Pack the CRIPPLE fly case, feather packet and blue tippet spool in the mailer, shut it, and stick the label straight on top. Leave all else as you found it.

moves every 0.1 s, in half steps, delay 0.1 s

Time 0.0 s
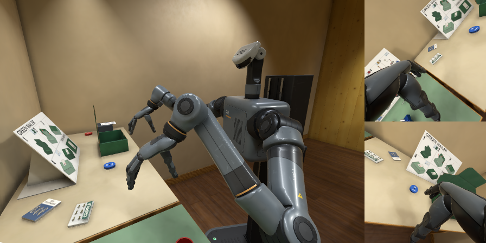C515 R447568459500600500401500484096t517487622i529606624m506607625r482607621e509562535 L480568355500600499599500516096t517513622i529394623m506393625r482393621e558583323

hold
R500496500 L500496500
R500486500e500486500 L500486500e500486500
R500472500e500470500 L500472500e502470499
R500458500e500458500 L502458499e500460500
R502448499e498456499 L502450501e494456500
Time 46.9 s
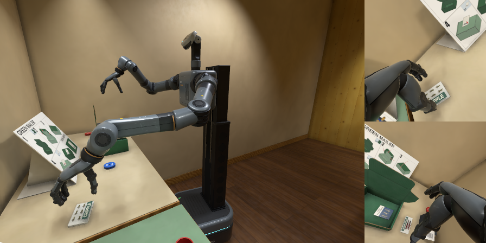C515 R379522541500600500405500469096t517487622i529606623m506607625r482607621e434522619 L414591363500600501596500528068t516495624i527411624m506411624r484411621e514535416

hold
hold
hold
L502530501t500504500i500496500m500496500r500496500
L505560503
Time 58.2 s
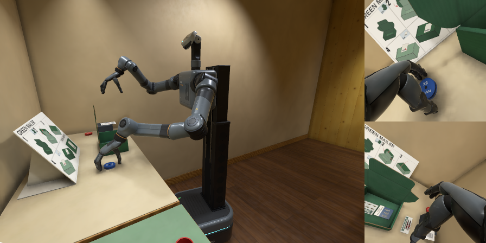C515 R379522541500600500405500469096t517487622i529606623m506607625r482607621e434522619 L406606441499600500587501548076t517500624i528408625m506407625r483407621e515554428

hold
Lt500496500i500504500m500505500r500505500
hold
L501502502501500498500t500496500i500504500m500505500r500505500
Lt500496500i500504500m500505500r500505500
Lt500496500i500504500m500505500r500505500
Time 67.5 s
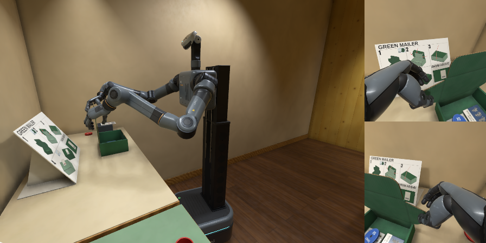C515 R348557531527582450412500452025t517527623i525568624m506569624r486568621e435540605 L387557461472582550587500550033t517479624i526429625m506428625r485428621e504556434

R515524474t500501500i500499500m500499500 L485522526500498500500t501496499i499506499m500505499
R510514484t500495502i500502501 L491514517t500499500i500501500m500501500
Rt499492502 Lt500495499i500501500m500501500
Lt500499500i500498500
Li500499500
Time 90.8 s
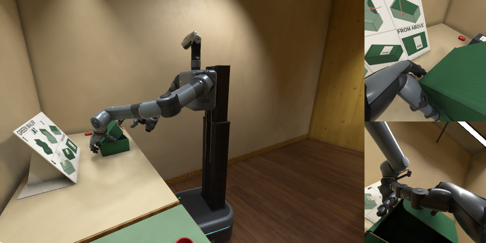C515 R402569504428551452457414472035t605527581i524553624m506606625r487554620e456556622 L387591475523574563594465506095t517511622i528405626m506395625r482395621e486529429

R494494495524502468500
R494494495524502468500
R495494497522500468500e470476492
R501502502520500471500
R506512505518502476500
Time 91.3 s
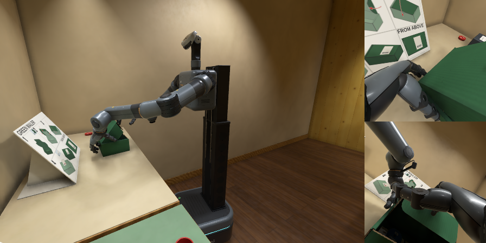C515 R402568503445575464437434458035t605527581i524551623m506606625r487554620e450550621 L387591475524574563594465506095t517511622i528405626m506395625r482395621e486529429

R509524508507502489500
R511528507495500506500
R511536509488500516500m500499500
R511540509486500521500
R511544507486500521500m500498500e534524508
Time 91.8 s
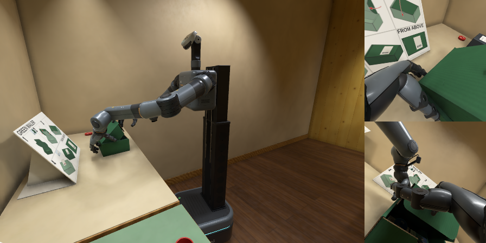C515 R405576506443574463438433460034t605527581i524550623m506606625r487554620e456554623 L387591475524574563594465506095t517511622i528406626m506395625r482395621e486529429

R511542507486500521500m500497501e526520504
R510542505486500521500m500496501
R510540505488498516500m500495501
R511530507500498500500m500495501
R513518509510500484500m500494501
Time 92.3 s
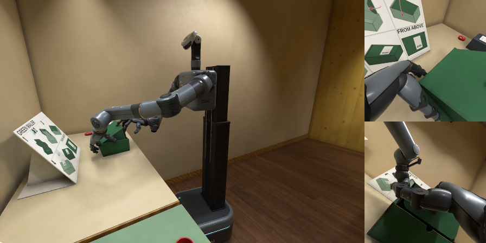C515 R407584507434561457449421466034t605527581i524550622m506606625r487554620e461558624 L387591475524574563594465506094t517511622i528406626m506395625r482395621e486529429

R516514510517500474500
R518514511522500468500
R518516511522500468500
R515516508520500471500m500497501e481484500
R510518505517500474500m500499500 Li500497500
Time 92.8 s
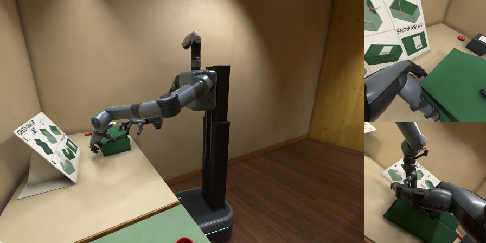C515 R412588510451581468432442455034t605527581i524553624m506603625r487554620e460556626 L387591476524574563594465506092t517511622i527410627m506395625r482395621e486529429

R507518504516500476500m500501500 Li501488498
R506518505514500479500m500502499 Li501487498
R505516503512500484500 Li501490498
R502512501507500489500
Rm500496501
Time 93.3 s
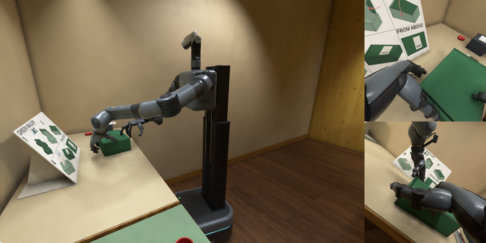C515 R414593512468592479423461449037t605527581i524553624m506608624r487554620e456554625 L387591476524574563594465506096t517511622i529396624m506395625r482395621e486529429

Rm500493502
Rm500490503
R500496500t491493511i501512501m500496500r499514501 L502500499500498500500t500492502i500505501m500502500r500503500
R500470500t468485530i501515501m500491500 L514500492500492500500t500487502i499511501m500508500r501508500
R499440504500502500500t440486538m500489500e483478505 L528496481500486500500t500485501i499513500m500511500r501512500
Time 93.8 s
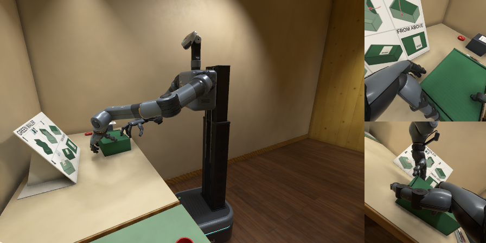C515 R414591512469593479423463449046t594520595i525562624m506603625r486564621e456553625 L388591475522574563593465508088t517505624i528402625m506398625r483399621e487529427

R494424527499502504500t423497528m500488500e488462529 L535476471500488500500t500489500i499510500m500511500r501512500
R488432556499504509500t443505513m500488500e504450555 L538456461500492500500t500491500i499510500m500511500r501512500
R482456585497506511500t471510502m500488500 L540436452t500496500i500499500m500512500r501512500
R477476601496506516500t492511500m500488500 L543428449t500495500m500511500r500505500
R475488610497506518500t498505500m500488500 L551432449491496499500m500505500r500505500e556446464
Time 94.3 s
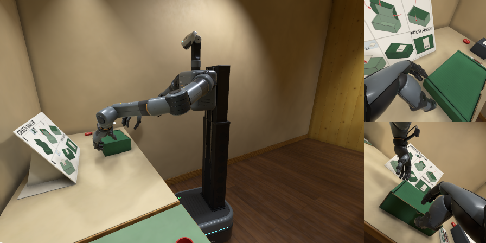C515 R411577525462590479424457452041t518519624i525568625m506586625r486568621e460540640 L397580465517575564593466515062t517492624i527411625m506415625r484416621e500521417

R475490610497506518500t500504500m500488500 L559446453483488499500m500503500
R474492608496506516500t500500499m500491500e555402563 L560466465477484499500t500498500
R474492606496506516500t501509498i500496499m500500499e548396548 L558484478472482498500t500501500i500501500
R464494603497506518500t500501500i500501500m500498500e534398529 L554490486470480499500t500496499i500504500m500502499
R456498601497506518500t500501500i500499500m500498500e523408514 L552492486470480499500t500498500i500505500m500501500
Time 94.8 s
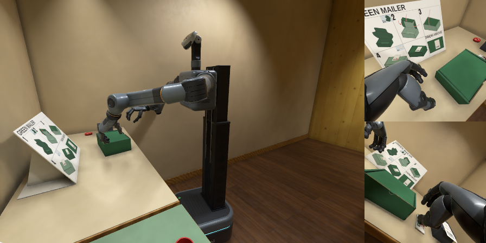C515 R404574555447582479429444458025t517528623i525566624m506573624r486568621e474513655 L412570455510586550589470533058t517489624i528409625m506419625r484419621e516509410

R445502594496506516500t500507498i500496499m500494499e512430505 L552492484470482499500i499509500
R437504588496506516500t500499500i500501500m500498500e504456499 L554492484470480499500i500505500
R430504584496506516500m500498500e499478498 L554492486470480499500i500505500
R428506585496506516500 L554492486470480499500t500498500i500501500
R427508583495508516500 L554492486468480499500t500493499i500503500m500502499
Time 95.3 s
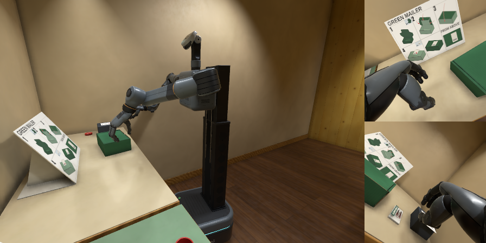C515 R388574579434573480437432463024t517527623i525567624m506569624r486568621e476502655 L426568449502597525581484557051t517487624i527418625m506420625r484419621e526503408

R426512579495508518500 L552494484468480499500t500500499i500502500m500499500
R423526570497508518500 L548494485472482498500t500502500m500499500
R428544553497508518500 L538496488478486496500
R445558525496506516500 L521498494487492498500
R465558500497504511500
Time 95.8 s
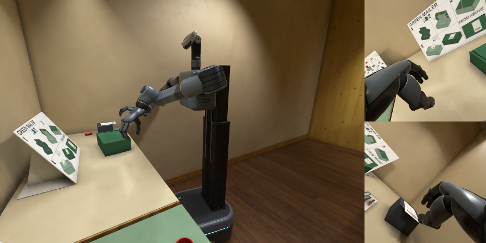C515 R367583598421559482447420470025t517526623i525568624m506568624r486568621e474521654 L438566445499600500570500571050t517486624i527420625m506420625r484419621e528502408

R483538493
R496512495501502502500
L502500499
hold
hold
